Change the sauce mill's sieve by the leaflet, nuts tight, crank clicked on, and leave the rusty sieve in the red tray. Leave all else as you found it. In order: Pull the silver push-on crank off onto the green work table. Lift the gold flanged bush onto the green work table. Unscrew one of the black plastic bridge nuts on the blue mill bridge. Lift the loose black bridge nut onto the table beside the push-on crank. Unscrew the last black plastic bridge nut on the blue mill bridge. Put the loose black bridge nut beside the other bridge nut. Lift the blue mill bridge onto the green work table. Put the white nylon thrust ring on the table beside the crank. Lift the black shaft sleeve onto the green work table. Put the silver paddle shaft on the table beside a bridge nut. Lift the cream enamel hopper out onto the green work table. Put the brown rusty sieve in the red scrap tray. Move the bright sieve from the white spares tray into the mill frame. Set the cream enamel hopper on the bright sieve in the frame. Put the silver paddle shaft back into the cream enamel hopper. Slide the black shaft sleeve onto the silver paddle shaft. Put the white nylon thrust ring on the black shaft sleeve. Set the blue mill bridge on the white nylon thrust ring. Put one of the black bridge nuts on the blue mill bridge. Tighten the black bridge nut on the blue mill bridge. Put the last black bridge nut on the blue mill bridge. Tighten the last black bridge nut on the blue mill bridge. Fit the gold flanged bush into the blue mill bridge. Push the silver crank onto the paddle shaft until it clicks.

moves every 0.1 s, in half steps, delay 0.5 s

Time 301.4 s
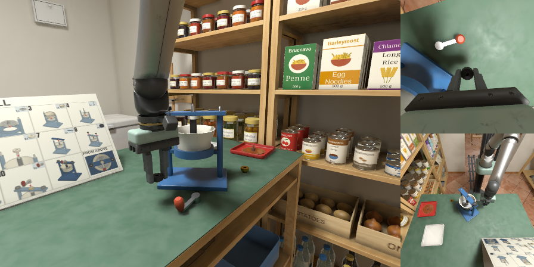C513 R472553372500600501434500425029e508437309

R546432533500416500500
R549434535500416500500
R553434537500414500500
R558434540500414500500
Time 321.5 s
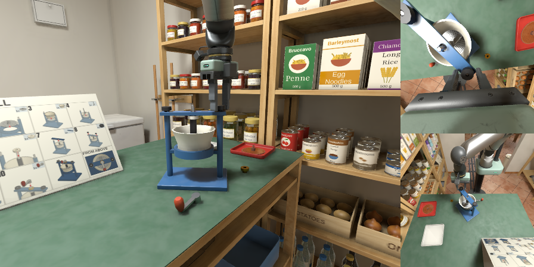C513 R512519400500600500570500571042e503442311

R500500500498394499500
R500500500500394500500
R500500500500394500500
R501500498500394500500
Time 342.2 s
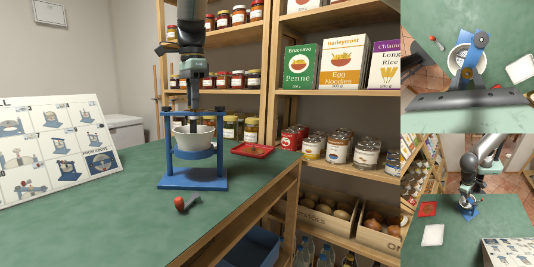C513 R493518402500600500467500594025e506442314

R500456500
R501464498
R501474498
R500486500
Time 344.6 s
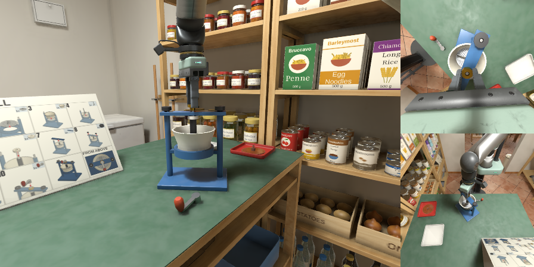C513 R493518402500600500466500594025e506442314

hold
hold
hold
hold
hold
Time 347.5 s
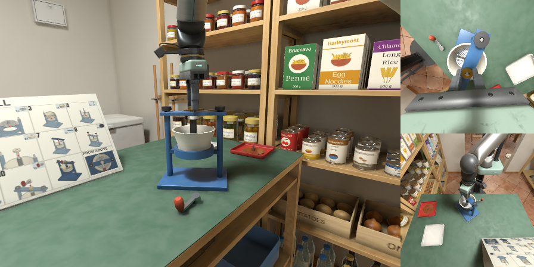C513 R493519402500600500466500594025e506442314

R500502500500500500519
hold
hold
hold
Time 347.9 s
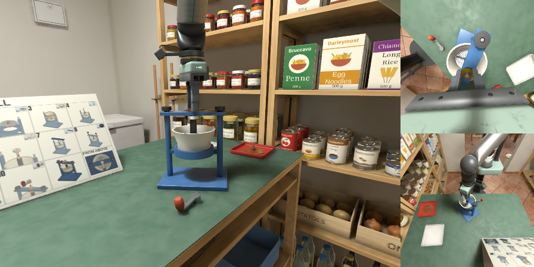C513 R493520402500600500466500594025e506442314

hold
hold
R500490500
R500476500e499496495
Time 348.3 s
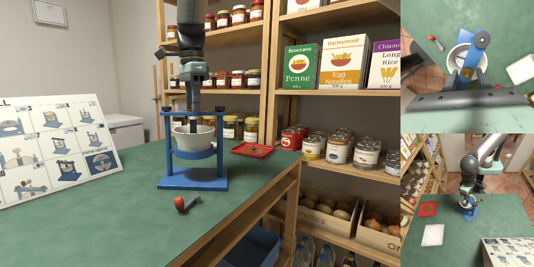C513 R493520402500600500466500594044e506442314

R500456496500498500500
R499448486501494498496
R498464462502490497500
R497492436501486494500
R496522422502482492500
R497546420505478491500
R498564427506474490500
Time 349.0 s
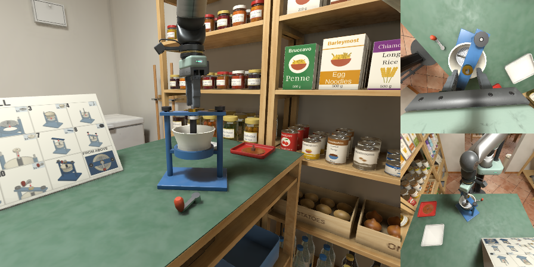C513 R493513401500600500465500594044e507439312

R498574435506474490500
R499582444505474491500
R499586453505474491500
R500590463505476491500
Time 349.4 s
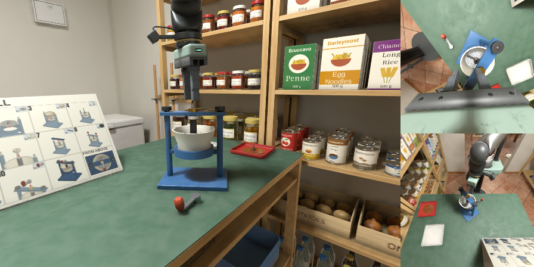C513 R493512389504600502456500590040e508433302

R498594471507476492500
R499590481507480492500
R500580488506484494500
R500558496504488498500
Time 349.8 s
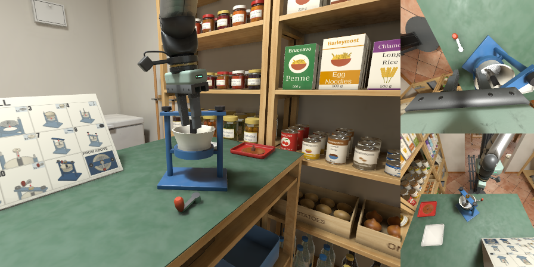C513 R493528374510599508439499579040e507429291

R501536498
R500516500500498500500
R500504500
R500500500
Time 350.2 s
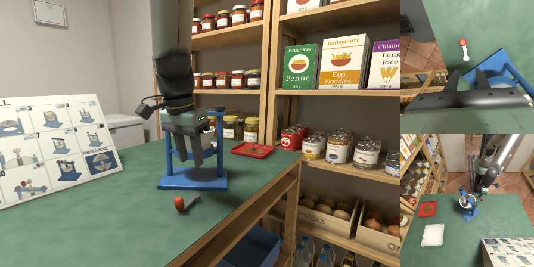C513 R492551368515598516425500566040e499435292

hold
hold
R502512504
R506528506
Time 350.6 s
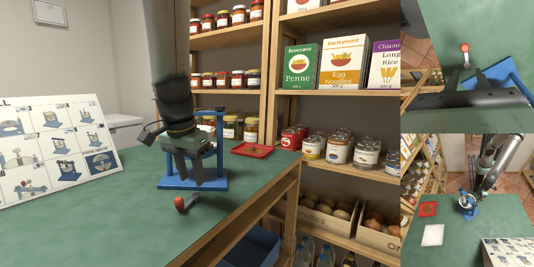C513 R492558367515597518422500562040e497437294

R508546509
R510556510
R507546508
R504526505
R502512501502500501500
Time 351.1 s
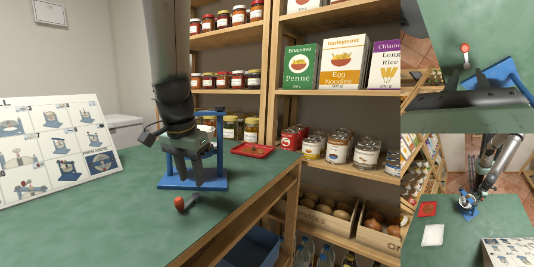C513 R493559368515597518422500562040e497438294

hold
hold
R500498500500500500460
hold
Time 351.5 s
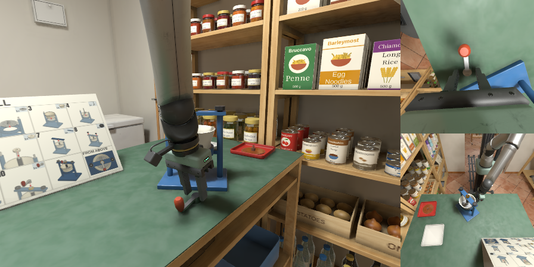C513 R495570370515597517422501562040e494444301

R500500500
hold
hold
hold
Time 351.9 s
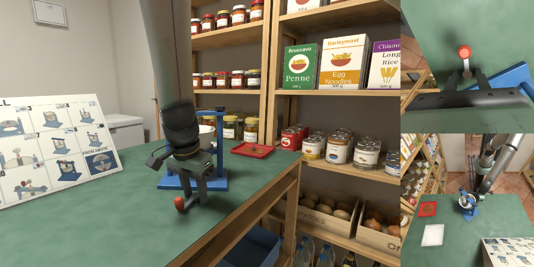C513 R495571370514597518422500563037e494444302

R500486500
R500470500500498500500
R500446500497494501500
R498422503496488502500
R499406506495484504500
R500400509493482505500
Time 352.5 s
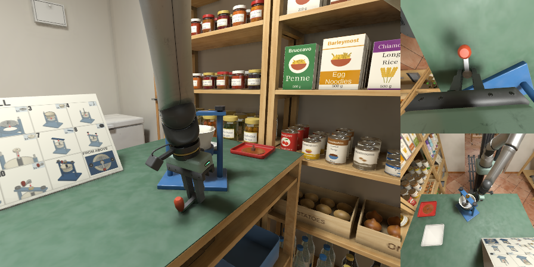C513 R495571370515597518422500563021e494444301

R498400515491480504500
R497400521491478504500e545466489
R496400528491476504500
R497404533491476504500
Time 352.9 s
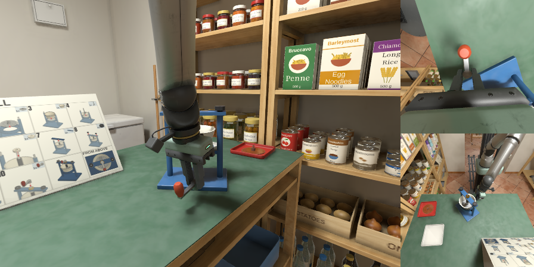C513 R494557370512598517418500557021e502434296

R500408541491476504500
R498410547491478504500
R497416558492478502500
R498428568492478502500
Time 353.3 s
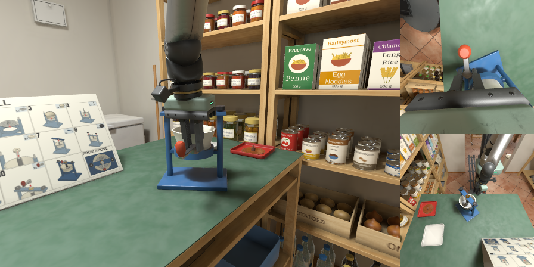C513 R494534374506599513410500543021e513426294

R497450574492482502500
R500470573495486501500
R499494555496490500500
R500512532497494501500
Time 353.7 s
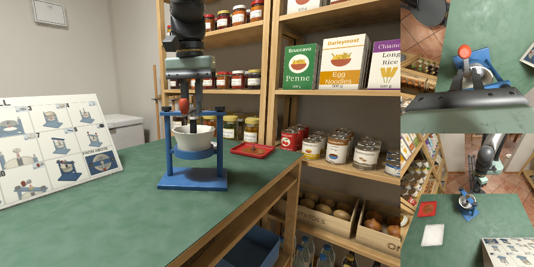C513 R494513384501600506403500526021e518426300

R499512513
hold
hold
hold
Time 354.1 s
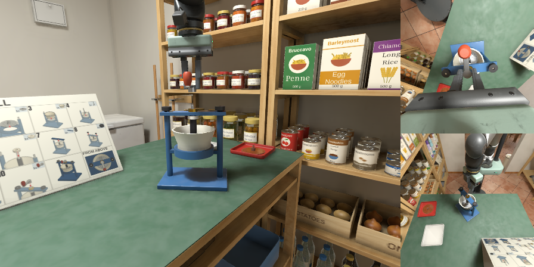C513 R493503399500600501401500513021e517434313

R500500500
hold
hold
R500512500
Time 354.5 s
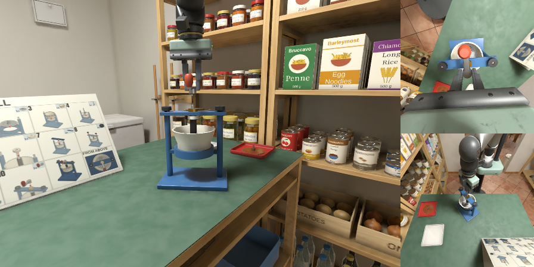C513 R493505402500600500401500511021e516435315

R500524500
R500532500498498499500
R500534500
R500530500
R500522500
R500516500
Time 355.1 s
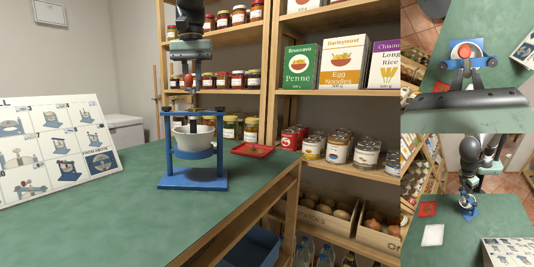C513 R493507402500600500401500511021e516436315

R500512500
R500506500
R501504498
hold
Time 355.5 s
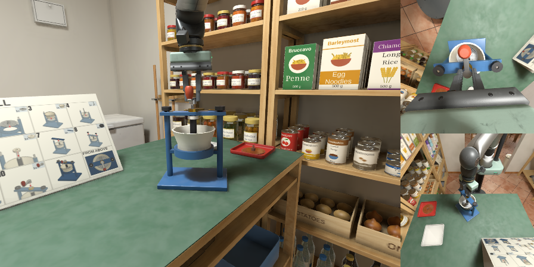C513 R493514402500600500401500510021e515437316

hold
R500508500
R500512500
R500516500
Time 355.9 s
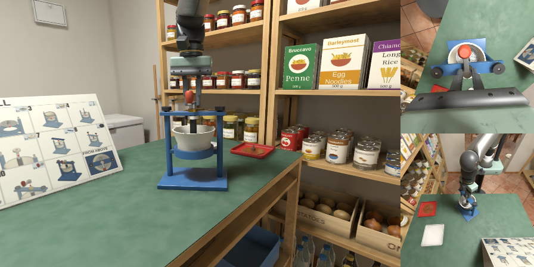C513 R493516402500600500401500510021e515437317

R500522500
R500526500
R500530500
hold
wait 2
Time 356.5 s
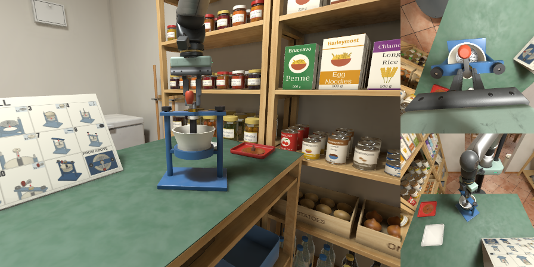C513 R493516402500600500401500510021e515437317

hold
hold
R498516499
R501506498
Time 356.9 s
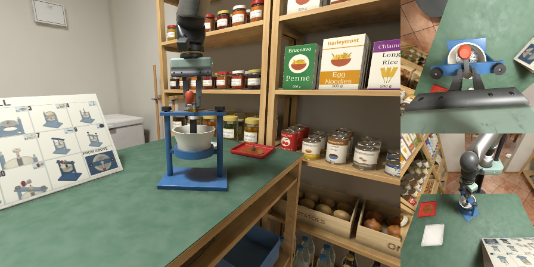C513 R493516402500600500401500510021e515438317

R501498498
R500490500
R500490500
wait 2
R500498500
R500502500500500500519
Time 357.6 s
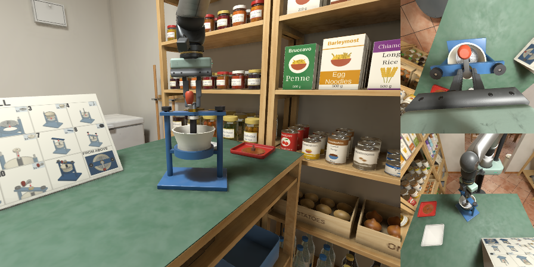C513 R493516402500600500401500510021e515438317

R500504500
hold
hold
hold
hold
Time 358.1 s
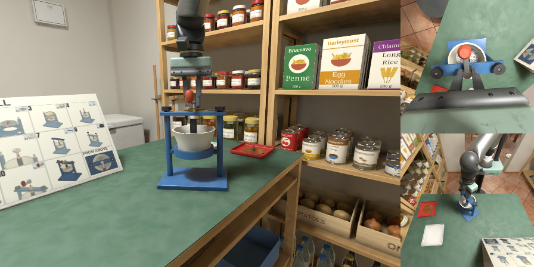C513 R493516402500600500401500510023e515437317

R500486500
R500470500
R501448498
R502432492500500500530
R512440470
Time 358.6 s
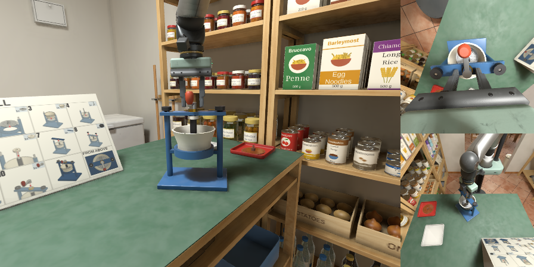C513 R493516402500600500401500510040e515438317

R524456445
R531464433
R530466434
R519468458e518474460
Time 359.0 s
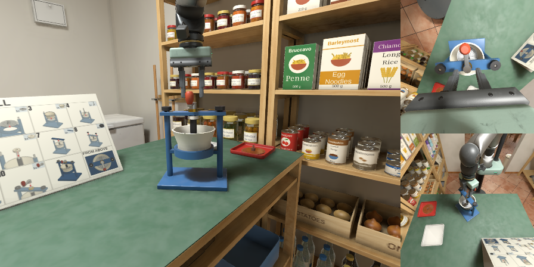C513 R493506401500600500401500510058e517435315

R507470483
R499484497
hold
hold
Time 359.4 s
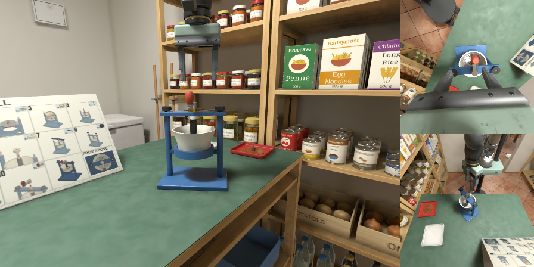C513 R499497388500600500401500510070e524424302

R499500502
hold
hold
hold
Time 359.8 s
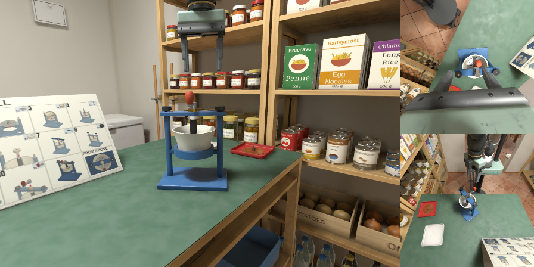C513 R500493386500600500401500510070e525423299

hold
hold
hold
hold
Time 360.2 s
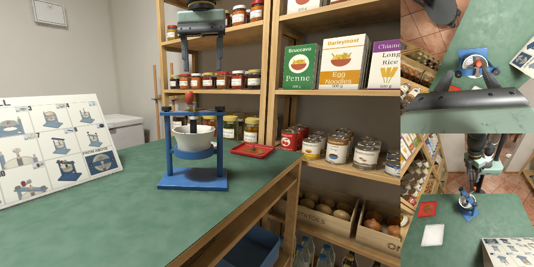C513 R500493386500600500401500510070e525423300

hold
hold
hold
hold
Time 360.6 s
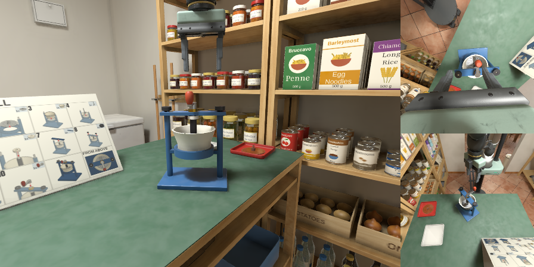C513 R500493386500600500401500510070e525423300

hold
hold
hold
hold
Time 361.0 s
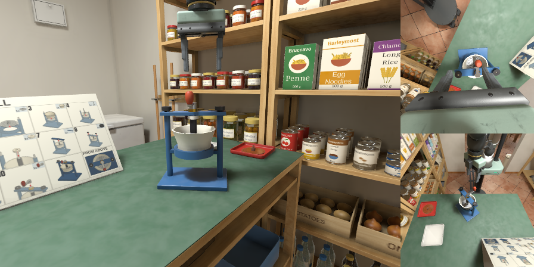C513 R500493386500600500401500510070e525423300

done
